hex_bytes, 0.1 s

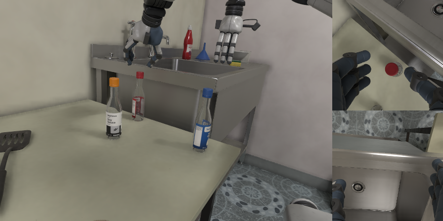R 231 36 814, 0 100 0, -40 0 -92, 126, tips 0 -75 145, 23 74 147, 0 74 147, -23 74 147. L -84 68 758, -23 83 51, 97 21 9, 51, tips 0 35 145, 23 -34 146, 0 -33 147, -23 -34 146. Camera 296, 3 31 95, 100 -9 0

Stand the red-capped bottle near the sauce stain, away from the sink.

8008018008008008000008008008008008008008008008008008008007EF804814800800800972800800800800800800800800800800800800
